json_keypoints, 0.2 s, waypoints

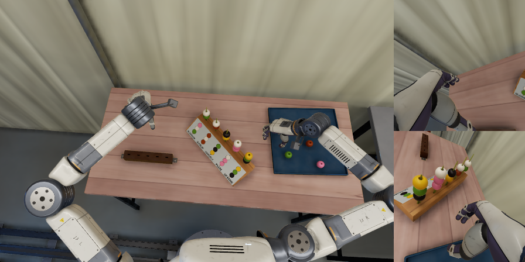R 450 -370 129, -14 5 -99, 80 60 -8, 54, tips 15 12 125, 24 81 126, 6 81 125, -10 40 66, -21 39 59. L 615 91 306, 0 0 -100, -100 0 0, 96, tips 15 12 123, 21 -106 124, 4 -106 125, -13 -107 122, -28 -104 102. Base. Camera 128 25 1151, 40 -9 -91, -25 -97 -2
{"right": {"points": [466.4, -376.1, 247.2, 420.1, -392.1, 131.6, 479.1, -347.7, 125.5], "thumb": [15.0, 12.0, 124.8], "index": [23.6, 81.0, 125.6], "middle": [6.0, 81.3, 125.4], "ring": [-10.3, 40.3, 65.8], "little": [-21.4, 39.0, 59.3]}, "left": {"points": [615.4, 91.5, 425.7, 557.4, 91.4, 305.8, 673.4, 91.4, 305.7], "thumb": [15.0, 12.0, 123.1], "index": [21.1, -105.6, 124.2], "middle": [4.0, -106.2, 125.3], "ring": [-12.6, -106.9, 121.5], "little": [-28.2, -104.4, 102.2]}, "base": [0.0, 0.0, 0.000]}

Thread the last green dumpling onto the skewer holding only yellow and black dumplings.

{"right": {"points": [445.1, -416.7, 215.2, 397.8, -431.2, 99.8, 459.0, -390.0, 93.3], "thumb": [15.0, 12.1, 124.8], "index": [23.6, 80.9, 125.6], "middle": [6.0, 81.4, 125.3], "ring": [-10.4, 40.4, 65.8], "little": [-21.1, 39.0, 59.5]}, "left": {"points": [615.3, 91.1, 425.9, 557.3, 91.1, 305.9, 673.3, 91.1, 305.9]}, "base": [0.0, 0.1, 0.000]}
